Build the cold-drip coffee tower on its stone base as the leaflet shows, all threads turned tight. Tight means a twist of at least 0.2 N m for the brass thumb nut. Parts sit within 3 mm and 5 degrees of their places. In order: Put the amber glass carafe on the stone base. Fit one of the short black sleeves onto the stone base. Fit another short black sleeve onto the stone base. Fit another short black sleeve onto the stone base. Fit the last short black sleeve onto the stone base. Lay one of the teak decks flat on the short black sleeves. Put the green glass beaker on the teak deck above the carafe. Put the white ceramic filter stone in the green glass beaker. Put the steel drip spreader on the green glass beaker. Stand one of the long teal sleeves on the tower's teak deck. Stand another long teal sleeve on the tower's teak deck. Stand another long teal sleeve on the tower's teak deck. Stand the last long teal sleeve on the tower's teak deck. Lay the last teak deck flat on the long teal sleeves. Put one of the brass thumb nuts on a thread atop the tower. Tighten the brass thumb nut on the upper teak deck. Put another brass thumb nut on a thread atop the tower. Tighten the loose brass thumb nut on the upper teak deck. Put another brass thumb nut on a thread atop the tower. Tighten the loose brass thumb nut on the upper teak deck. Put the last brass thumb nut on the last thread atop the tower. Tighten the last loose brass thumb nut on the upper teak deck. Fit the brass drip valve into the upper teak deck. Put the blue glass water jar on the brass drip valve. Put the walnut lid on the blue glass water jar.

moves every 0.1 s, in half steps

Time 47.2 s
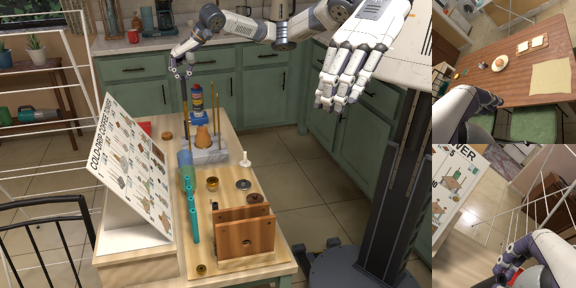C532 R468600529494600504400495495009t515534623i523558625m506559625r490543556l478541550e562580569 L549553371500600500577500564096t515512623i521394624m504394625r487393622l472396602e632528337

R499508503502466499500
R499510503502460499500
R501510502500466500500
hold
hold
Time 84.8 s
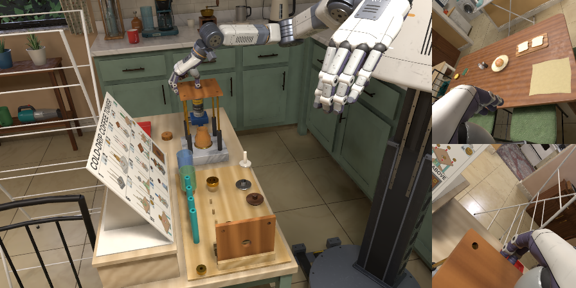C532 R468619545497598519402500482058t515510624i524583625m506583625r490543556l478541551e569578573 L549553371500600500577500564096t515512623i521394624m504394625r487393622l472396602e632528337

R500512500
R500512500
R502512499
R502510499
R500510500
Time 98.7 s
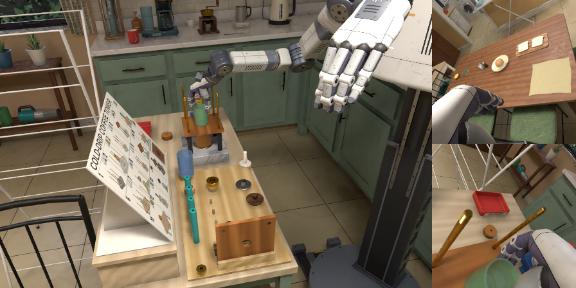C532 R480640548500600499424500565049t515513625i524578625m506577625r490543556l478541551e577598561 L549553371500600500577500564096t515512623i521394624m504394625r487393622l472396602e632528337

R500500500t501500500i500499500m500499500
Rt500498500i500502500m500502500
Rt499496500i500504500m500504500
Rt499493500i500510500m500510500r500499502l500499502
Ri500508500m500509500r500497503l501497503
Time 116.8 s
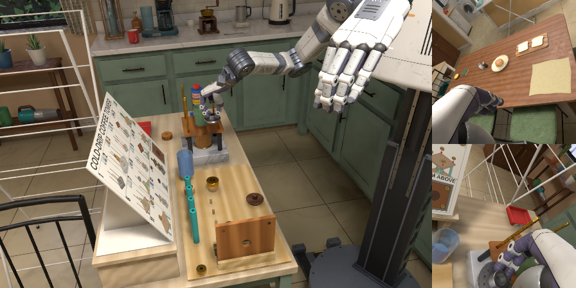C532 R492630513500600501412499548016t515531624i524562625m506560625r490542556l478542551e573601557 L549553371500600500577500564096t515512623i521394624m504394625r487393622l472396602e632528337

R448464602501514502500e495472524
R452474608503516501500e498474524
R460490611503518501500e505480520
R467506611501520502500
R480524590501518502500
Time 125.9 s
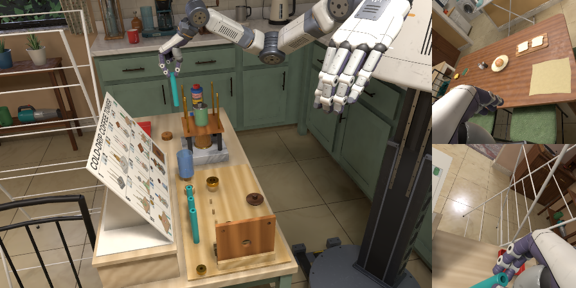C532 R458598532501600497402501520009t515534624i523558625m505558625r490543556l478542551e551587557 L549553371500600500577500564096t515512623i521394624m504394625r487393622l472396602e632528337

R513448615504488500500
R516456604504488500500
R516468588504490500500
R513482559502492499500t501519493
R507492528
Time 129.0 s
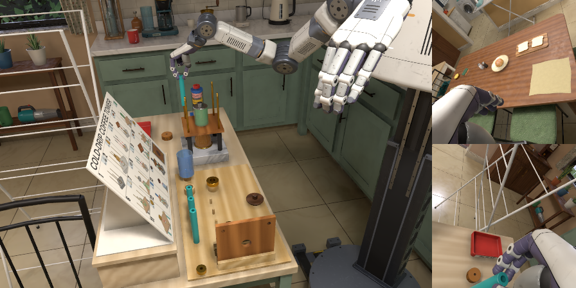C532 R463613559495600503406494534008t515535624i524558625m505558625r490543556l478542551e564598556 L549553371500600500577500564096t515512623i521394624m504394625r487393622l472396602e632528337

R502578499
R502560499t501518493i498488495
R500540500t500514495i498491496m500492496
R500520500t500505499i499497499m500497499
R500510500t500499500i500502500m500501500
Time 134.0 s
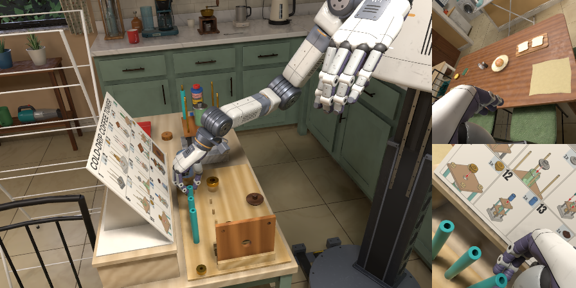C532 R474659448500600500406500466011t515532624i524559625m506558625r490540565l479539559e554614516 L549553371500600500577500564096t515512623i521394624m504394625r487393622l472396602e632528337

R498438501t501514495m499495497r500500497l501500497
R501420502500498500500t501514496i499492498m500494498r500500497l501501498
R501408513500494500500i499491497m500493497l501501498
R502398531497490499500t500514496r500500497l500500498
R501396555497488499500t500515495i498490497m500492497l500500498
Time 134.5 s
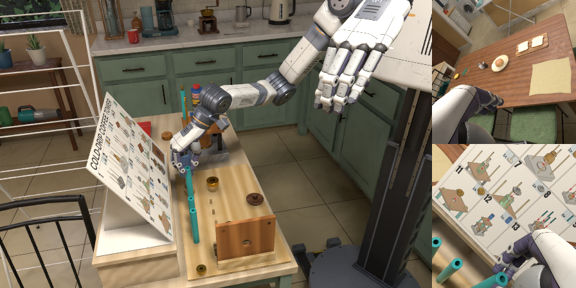C532 R473640451500600500407500463010t516534624i524558625m506558625r490540560l479540555e550611521 L549553371500600500577500564096t515512623i521394624m504394625r487393622l472396602e632528337

R504402571498486497500t501517494m500492496r500501497l500500498
R502410584499486498500t501519493i498490496m500491496l500501498
R503418593499488498500t501520493i498489496r500501498l500501498
R499424599499488498500r500501498
R499430602499488498500m499490495l500501499
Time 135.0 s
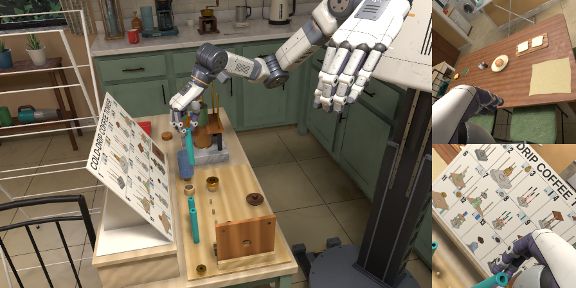C532 R474618471501600498412500453009t515534624i525557625m506558625r490541557l478541552e548601538 L549553371500600500577500564096t515512623i521394624m504394625r487393622l472396602e632528337

R497434603502488499500
R495436604502490499500r499502499
R492436606502492499500
R492440606500492500500
R490442607500492500500
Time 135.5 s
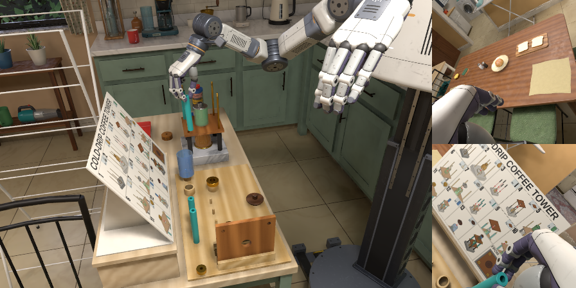C532 R473603497501600499416500446009t515534624i525557625m506558625r490543556l478542551e551592553 L549553371500600500577500564096t515512623i521394624m504394625r487393622l472396602e632528337

R488444608502494499500
R486444607502496499500
R483446607503496501500
R482454601503498501500
R482466584
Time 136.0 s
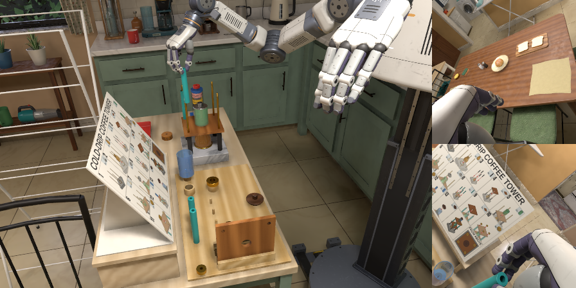C532 R470590520501600499418500442009t515534624i525557625m506558625r490543556l478542551e552586559 L549553371500600500577500564096t515512623i521394624m504394625r487393622l472396602e632528337

R486482556
R493492527
hold
hold
hold
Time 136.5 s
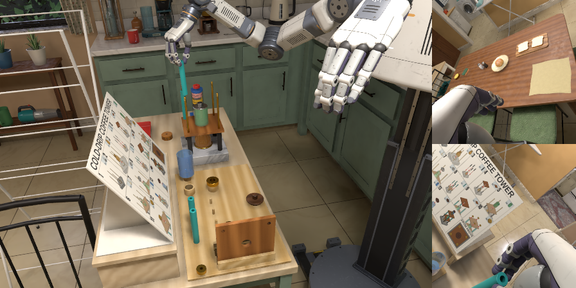C532 R467587530501600500418501443009t515534624i525557625m506558625r490543556l478542551e551584560 L549553371500600500577500564096t515512623i521394624m504394625r487393622l472396602e632528337

R502502499
R503506501498500504500
R504510502494500506500
R503512501t502519493i497489495
R502512499
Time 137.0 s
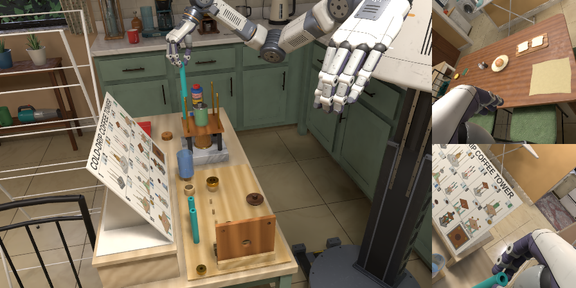C532 R468588530498600497418497443009t515534624i524557625m506558625r490543556l478542551e553587559 L549553371500600500577500564096t515512623i521394624m504394625r487393622l472396602e632528337

R500514500500502500500
R500514500500506500500
R500500500500500500500
hold
hold
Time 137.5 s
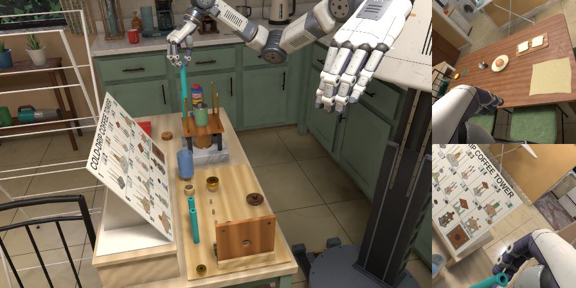C532 R468589530498600497418497443009t515534624i524557625m506558625r490543556l478542551e553587559 L550553371500600500577500564096t515512623i521394624m504394625r487393622l472396602e632528337

R498500501500502500500
hold
hold
R500496500500502500500
R498492501
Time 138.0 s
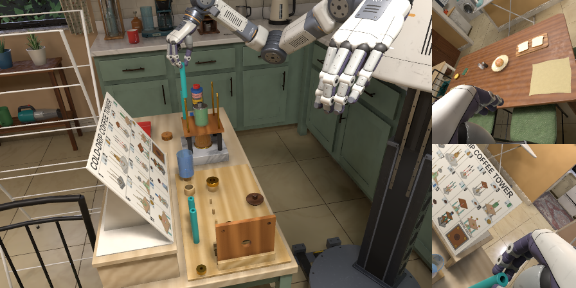C532 R468589530498600498417497444009t515534624i524557625m506558625r490543556l478542551e553587559 L549553371500600500577500564096t515512623i521394624m504394625r487393622l472396602e632528337

hold
R500496500
hold
hold
R499500498502498499500
R499502498503496498500
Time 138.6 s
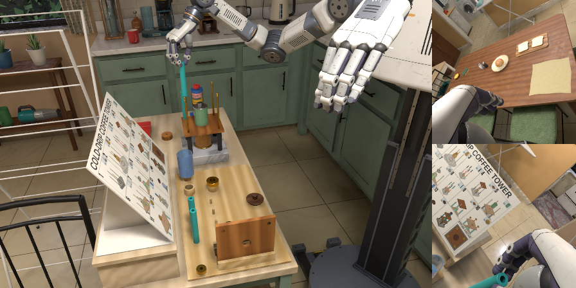C532 R468588530498600498417497444009t515534624i524557625m506558625r490543556l478542551e553587559 L549553371500600500577500564096t515512623i521394624m504394625r487393622l472396602e632528337

R499506498
R501510497503498501500
R502512499
R500512500500502500500
R500512500500512500500
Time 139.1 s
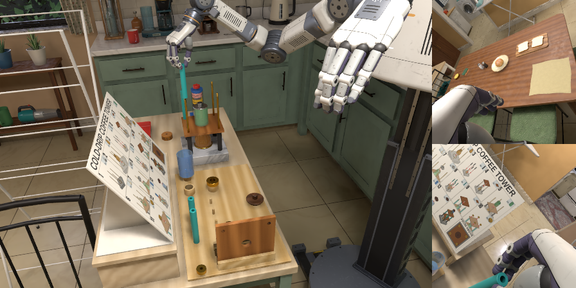C532 R468590530498600500418498443009t515534624i524557625m506558625r490543556l478542551e553587559 L549553371500600500577500564096t515512623i521394624m504394625r487393622l472396602e632528337

R500514500500524500500
R500514500500532500500
R500512500500534500500
R500510500500528500500
R500506500500516500500
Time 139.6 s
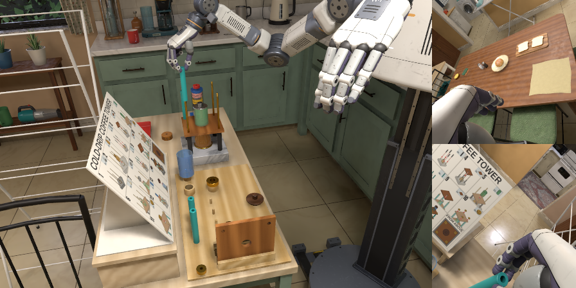C532 R468593530498600500407498463009t515534624i524557625m506558625r490543556l478542551e556590558 L549553371500600500577500564096t515512623i521394624m504394625r487393622l472396602e632528337

R500500500500498500500
R498500501
hold
Rt501520493m500491496
hold
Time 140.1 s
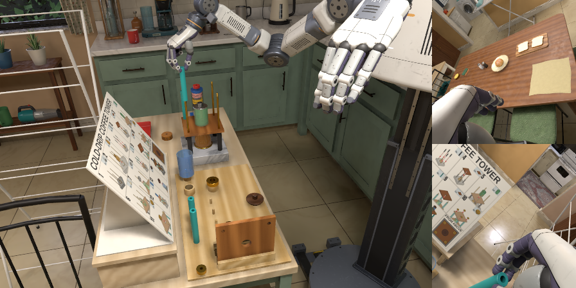C532 R468592530498600500407498463009t515534624i524557625m506558625r490543556l478542551e556590558 L549553371500600500577500564096t515512623i521394624m504394625r487393622l472396602e632528337

hold
hold
R500502500500488500500
R500504500500472500500
R498508501500462500500
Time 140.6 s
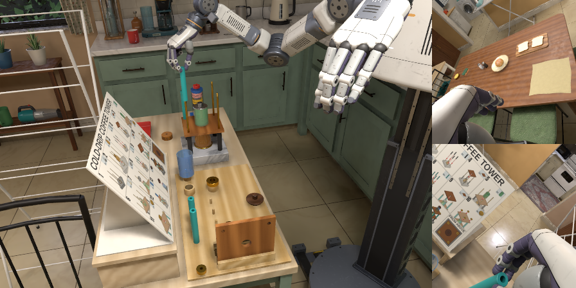C532 R468592530498600500410498456009t515534624i524557625m506558625r490543556l478542551e555590558 L549553371500600500577500564096t515512623i521394624m504394625r487393622l472396602e632528337

R498508501500460500500
R498508501500470500500
R500496500500516500500
R500492500
hold
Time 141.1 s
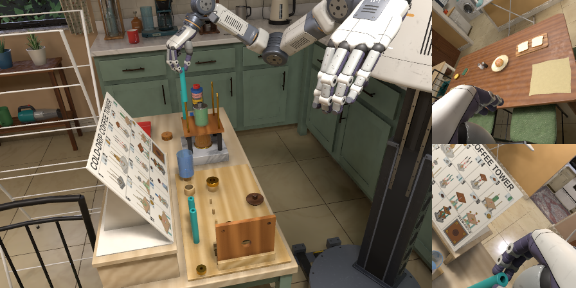C532 R468593530498600500414498449009t514534624i524557625m506558625r490543556l478542551e555589559 L549553371500600500577500564096t515512623i521394624m504394625r487393622l472396602e632528337

hold
hold
hold
R500502500500510500500
R502502499500524500500
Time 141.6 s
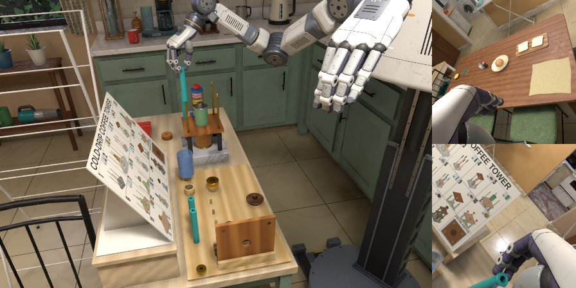C532 R468593530498600500413498450009t514534624i524557625m506558625r490543556l478542551e555589558 L549553371500600500577500564096t515512623i521394624m504394625r487393622l472396602e632528337

R502504499500536500500
R501504497500540500500
R499504498500534500500
hold
hold
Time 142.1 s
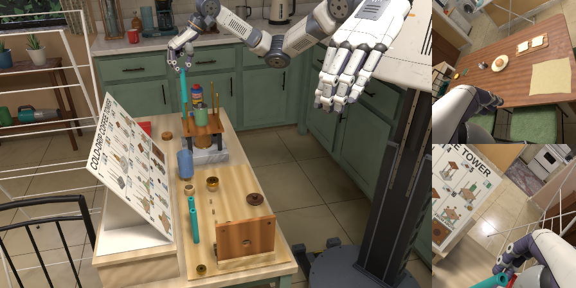C532 R468594530498600500403498476009t514534624i524557625m506558625r490543556l478542551e556591557 L549553371500600500577500564096t515512623i521394624m504394625r487393622l472396602e632528337

hold
hold
R500522500
R500546500500496500500
R500568500500494500500
R500576500498492501500
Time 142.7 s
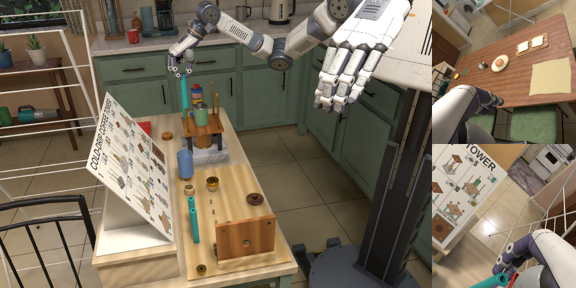C532 R468599530498600500403498475009t514534624i524557625m506558625r490543556l478542551e559594557 L549553371500600500577500564096t515512623i521394624m504394625r487393622l472396602e632528337

R500582500498492501500
R501584502500492500500
R500580500500492500500
R500576500500494500500
R500558500498496501500
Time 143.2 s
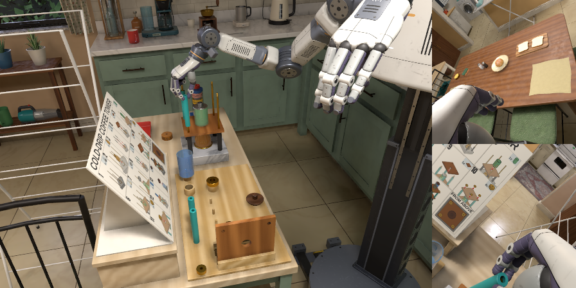C532 R468621530498600500405498468009t514534624i524557625m506558625r490543556l478542551e566601554 L549553371500600500577500564096t515512623i521394624m504394625r487393622l472396602e632528337

R500542500500496500500t502515495i498491497m500493497
R500520500t501505499i499497499m500497499
R500510500t500499500i500501500m500501500
Rt500497500i500503500m500503500
Rt500496500i500505500m500505500
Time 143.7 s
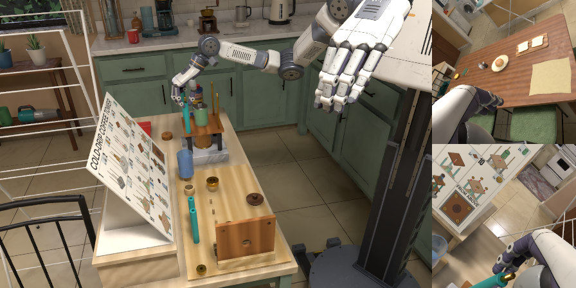C532 R468626530498600500406498466013t515532624i524559625m506560625r490543556l478542551e568602553 L549553371500600500577500564096t515512623i521394624m504394625r487393622l472396602e632528337

hold
R500500500i500503500m500504500r500499501l500500501
Ri500502500r500498504l501498503
R501492497i500502500l500499503
R500480493r500499506l501498505
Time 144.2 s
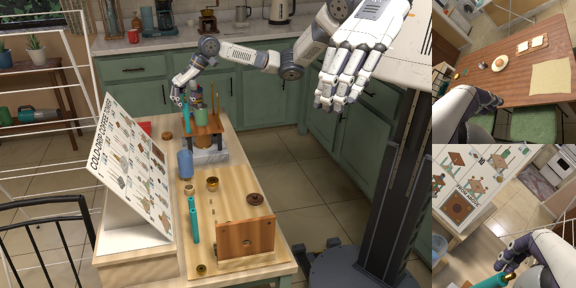C532 R468626530498600500406498466021t515529624i524564625m506565625r490541558l478541553e568602553 L549553371500600500577500564096t515512623i521394624m504394625r487393622l472396602e632528337

R499478470500498500500r500499505l500499503
R499492438500494500500r500499504l500500503
R500508408500492500500t500499500i499501500m500501500r500500502l500500502
R501518389500490500500r500500502
R502522383500488500500r500500502l501500501
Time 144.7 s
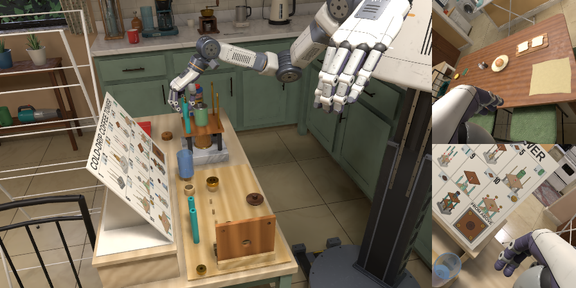C532 R468625514498600500408498462023t515528624i524566625m506566625r490540565l478540558e564604549 L549553371500600500577500564096t515512623i521394624m504394625r487393622l472396602e632528337

R504524382500484500500i500501500l501500501
R505526384500482500500
R507530383500482500500
R508532385500482500500
R508534385500480500500
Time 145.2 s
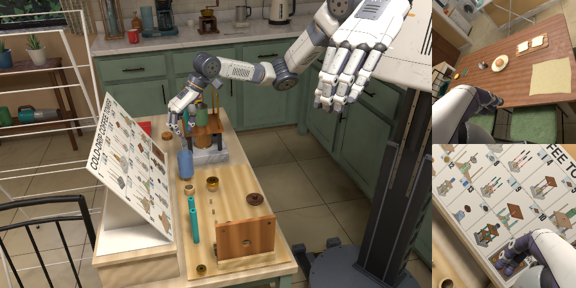C532 R469631488499600500413499450024t515528624i523566625m506566625r490540566l479540559e557607539 L549553371500600500577500564096t515512623i521394624m504394625r487393622l472396602e632528337

R509534387499480498500
R511536387499478498500
R512540389500478500500
R513542391498478501500
R515544390498478501500
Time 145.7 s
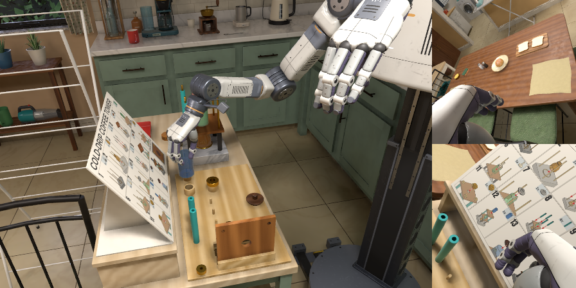C532 R471640460499600500423500436024t515528624i523566625m506566625r490540566l479540559e552611525 L549553371500600500577500564096t515512623i521394624m504394625r487393622l472396602e632528337

R516546392500478500500
R515546401500480500500
R514544420499484498500
R511532447500490500500
R507516475
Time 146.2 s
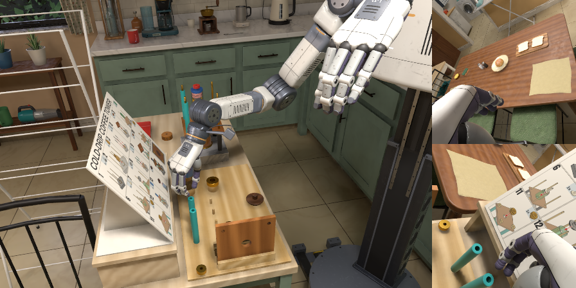C532 R475652436500600500435500424024t515528624i523566625m506566625r490540566l479540559e549612511 L549553371500600500577500564096t515512623i521394624m504394625r487393622l472396602e632528337

hold
hold
hold
R499514503499500498500
R499528503t500504500i500496500m500495500e510506494
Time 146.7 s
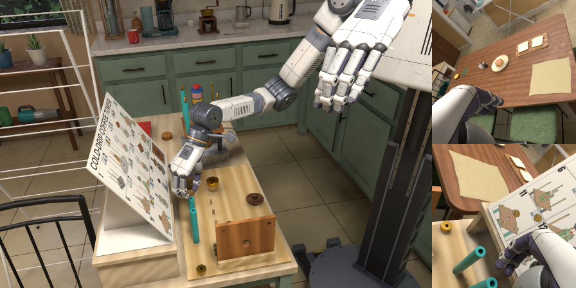C532 R476653435500600500436500423024t515528624i523566625m506566625r490540566l479540559e549613510 L549553371500600500577500564096t515512623i521394624m504394625r487393622l472396602e632528337

R499538503
R500534500t500504500i500496500m500495500
R500522500t500504500i500496500m500495500
Ri500496500m500495500
Rt500499500i500498500m500498500
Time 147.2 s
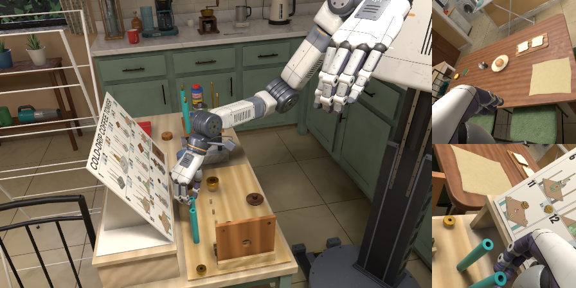C532 R475659435500600500436500423013t515532624i524561625m506559626r490540566l479540559e551614509 L549553371500600500577500564096t515512623i521394624m504394625r487393622l472396602e632528337

Rt501508498i499497499m500497498r500500499
Rt502517494i499494497m500494496r500500497l500500498
R500488500t503523491i498491496m500491495
R500464500i498490496r500500497l501500497
R498440501t502519493i498487496r500500497
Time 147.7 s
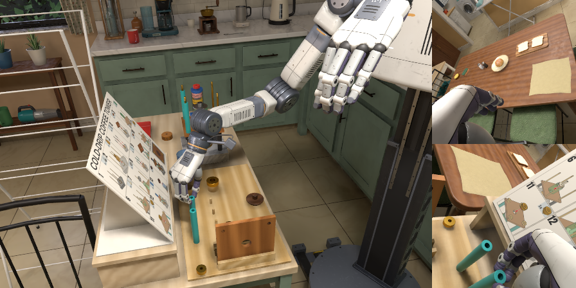C532 R476658435500600500436500423009t515536623i524562625m506557624r490540563l479540557e551613509 L549553371500600500577500564096t515512623i521394624m504394625r487393622l472396602e632528337

R501422502l501501498
R503412512502498503500r500500497l500500498
R506404531503494505500m499493497l500500498
R511410559506494506500r500501497l500500498
R516424583506494506500
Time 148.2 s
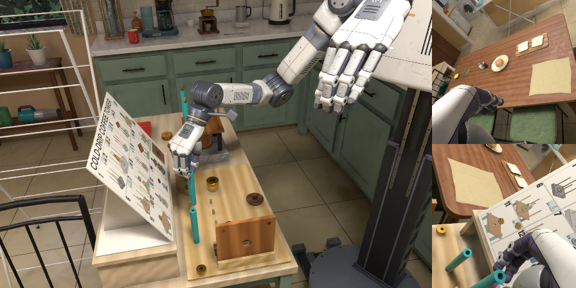C532 R476636441497600502438499422007t515536623i524562625m506555624r490540559l479540553e547610516 L549553371500600500577500564096t515512623i521394624m504394625r487393622l472396602e632528337

R518442600506496506500i497486495r500501498l500501498
R519454609505496504500
R518462612504498502500m500495498r500501498e529482587
R518466612504500502500
R518468612504500502500
